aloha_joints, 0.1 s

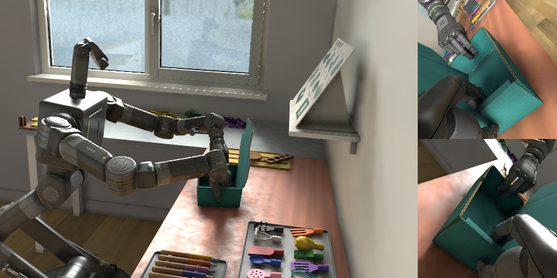R joints 83 30 -68 60 112 -73 -78, 614 -124 42, 16 16 -97, -12 98 14, 5, tips 16 38 122, 23 58 123, 6 58 123, -10 44 54, -22 42 51. L joints 69 32 -48 81 88 -71 -51, 586 108 42, 18 -11 -98, -12 98 -14, 6, tips 17 -35 123, 23 -56 122, 6 -56 123, -10 -43 54, -22 -42 51. Torso joints 193. Base. Camera 729 -1595 731, -10 95 -30, 99 12 4
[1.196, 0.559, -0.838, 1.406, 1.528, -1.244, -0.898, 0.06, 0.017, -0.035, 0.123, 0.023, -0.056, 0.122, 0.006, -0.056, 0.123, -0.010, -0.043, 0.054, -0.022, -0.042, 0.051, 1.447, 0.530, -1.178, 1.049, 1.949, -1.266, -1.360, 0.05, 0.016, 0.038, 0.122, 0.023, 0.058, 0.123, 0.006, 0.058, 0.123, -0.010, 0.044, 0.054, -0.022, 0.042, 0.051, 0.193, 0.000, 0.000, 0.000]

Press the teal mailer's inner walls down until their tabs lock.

[1.154, 0.569, -0.796, 1.404, 1.593, -1.230, -0.937, 0.00, 0.019, -0.063, 0.110, 0.022, -0.047, 0.119, 0.005, -0.047, 0.118, -0.010, -0.043, 0.055, -0.022, -0.042, 0.051, 1.422, 0.522, -1.141, 1.006, 2.003, -1.298, -1.391, 0.00, 0.018, 0.062, 0.111, 0.022, 0.050, 0.120, 0.006, 0.047, 0.118, -0.011, 0.043, 0.056, -0.021, 0.042, 0.052, 0.191, 0.000, 0.000, 0.000]
